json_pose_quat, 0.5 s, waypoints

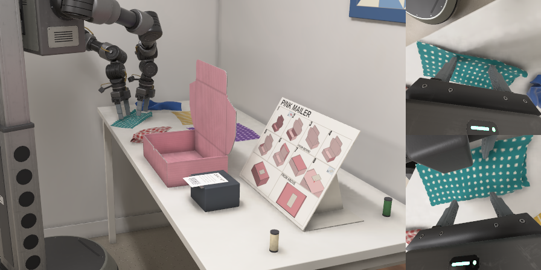R 519 40 830, -10 15 -98, 83 55 0, 73. L 469 115 806, 9 -14 -99, 83 56 0, 73. Base. Camera -785 -1880 1412, 63 72 -29, 75 -66 1
{"right": {"position": [0.519, 0.040, 0.830], "rotation": [0.077, -0.471, -0.878, -0.041], "gripper": 0.073}, "left": {"position": [0.469, 0.115, 0.806], "rotation": [0.075, 0.468, 0.880, -0.040], "gripper": 0.073}, "base": [0.000, 0.000, 0.000]}

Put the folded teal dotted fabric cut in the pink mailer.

{"right": {"position": [0.514, 0.051, 0.809], "rotation": [0.078, -0.467, -0.880, -0.041]}, "left": {"position": [0.469, 0.116, 0.799]}}
